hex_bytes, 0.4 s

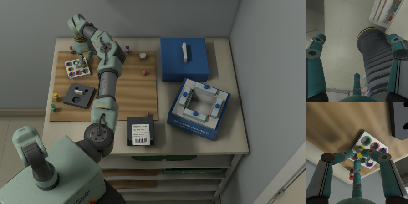R -282 1451 1163, 0 100 0, -93 0 -37, 22, tips 0 -19 147, 17 10 147, -16 9 146. L -625 1277 647, 0 100 0, 68 0 74, 142, tips 0 82 147, 71 -41 147, -71 -41 147. Base. Camera 2362, 3 84 54, 100 -4 0

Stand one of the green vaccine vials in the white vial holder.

89E3B77B281B7CC51ED488007EB7FF8008008007F08057FF7FA8007FD800800800000800800800800800800800800800800800800
